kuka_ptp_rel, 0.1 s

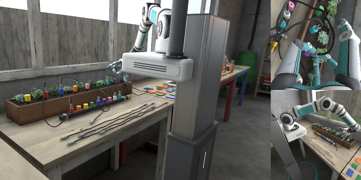R joints 40 66 66 46 69 -40, 648 -265 179, 29 63 -72, 91 -42 0, 10, tips 0 -13 132, 89 -29 145, 7 10 132, -7 11 132, -98 -32 141. Torso joints 872. Base. Camera -383 826 455, 59 -77 -25, -78 -62 5

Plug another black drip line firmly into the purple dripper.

PTP_REL {A1 -0.18, A2 0.61, A3 -0.58, A4 -0.51, A5 0.04, A6 0.75}
GRIP(0.0)
